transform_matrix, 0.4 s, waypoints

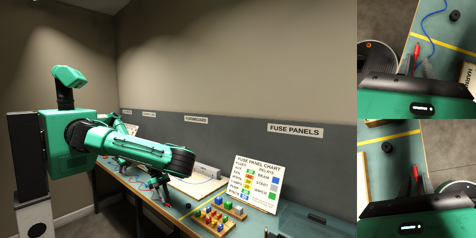R 390 -346 30, -1 -54 -84, -100 0 1, 26. L 397 170 36, -8 54 -84, 99 14 0, 28. Base. Camera -134 -1051 563, 66 74 -13, 74 -67 -3
right matrix: 0.004 -1.000 -0.009 0.390 -0.838 0.001 -0.545 -0.346 0.545 0.009 -0.838 0.030; gripper: 0.026
left matrix: -0.119 0.990 -0.078 0.397 0.831 0.142 0.538 0.170 0.544 0.000 -0.839 0.036; gripper: 0.028
base: 0.000 0.000 0.000

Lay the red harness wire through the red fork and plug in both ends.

right matrix: -0.003 -1.000 -0.011 0.391 -0.841 0.008 -0.542 -0.354 0.542 0.008 -0.841 0.018
left matrix: -0.124 0.989 -0.082 0.396 0.829 0.149 0.539 0.177 0.545 -0.001 -0.838 0.023; gripper: 0.025
base: 0.000 -0.001 0.000
